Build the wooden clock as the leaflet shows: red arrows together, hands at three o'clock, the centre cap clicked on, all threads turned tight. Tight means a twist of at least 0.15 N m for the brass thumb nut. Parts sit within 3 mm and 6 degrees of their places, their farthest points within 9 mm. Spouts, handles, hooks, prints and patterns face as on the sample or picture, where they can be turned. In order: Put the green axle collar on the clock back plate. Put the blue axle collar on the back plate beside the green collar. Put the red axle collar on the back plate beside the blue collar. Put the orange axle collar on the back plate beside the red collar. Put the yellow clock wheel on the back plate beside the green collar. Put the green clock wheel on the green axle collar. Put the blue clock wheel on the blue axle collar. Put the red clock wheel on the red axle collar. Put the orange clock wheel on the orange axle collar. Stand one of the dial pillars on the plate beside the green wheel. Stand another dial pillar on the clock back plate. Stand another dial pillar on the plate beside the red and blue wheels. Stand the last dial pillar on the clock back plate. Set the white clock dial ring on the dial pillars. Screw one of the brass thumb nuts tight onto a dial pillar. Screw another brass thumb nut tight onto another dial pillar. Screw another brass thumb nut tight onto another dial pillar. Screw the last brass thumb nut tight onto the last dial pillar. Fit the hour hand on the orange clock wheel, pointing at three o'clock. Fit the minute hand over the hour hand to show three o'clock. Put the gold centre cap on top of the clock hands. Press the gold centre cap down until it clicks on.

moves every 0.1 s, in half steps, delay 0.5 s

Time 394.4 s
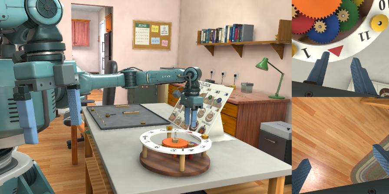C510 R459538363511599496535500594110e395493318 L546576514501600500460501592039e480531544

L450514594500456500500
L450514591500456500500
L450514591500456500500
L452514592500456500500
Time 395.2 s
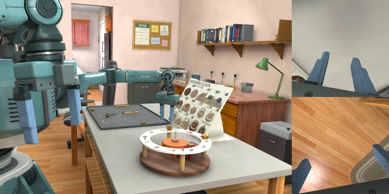C510 R459538363511599496535500594110e395493318 L525582554501600499411501546039e452531563

L452514592500456500500
L451514589500458500500
L451514586502458501500
L459512577502462501500
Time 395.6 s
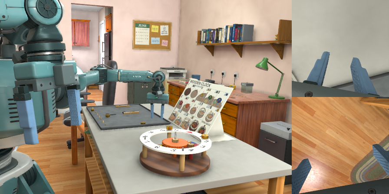C510 R459538363511599496535500594110e395493318 L515586574501600500401501514039e441530567

L468510559500472500500
L481506536500484500500
L492502517
hold
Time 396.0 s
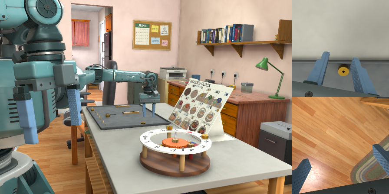C510 R459538363511599495535500594110e395493318 L504589595500600499402500481039e434529568

hold
hold
L500520500
Re500498500 L498542499501498498500e500510500
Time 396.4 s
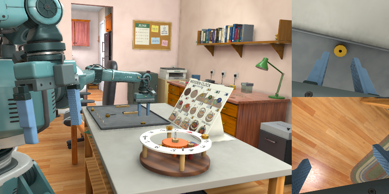C510 R459538363511599495535500594110e395493318 L498591606500600499407500463039e434529568

L498548499e500514503
L500544500500500500500
L500534500
L500524500
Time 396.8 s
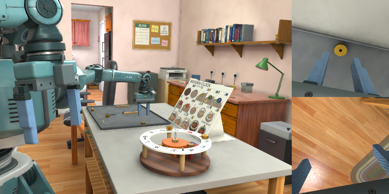C510 R459538363511599495535500594110e395493318 L498591606500600499407500463039e434529568

L500512500
hold
hold
L500500500500500500461
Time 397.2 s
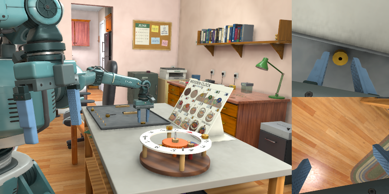C510 R459538363511599495535500594110e395492318 L498601606500600499407500463039e434531568

hold
hold
hold
hold
hold
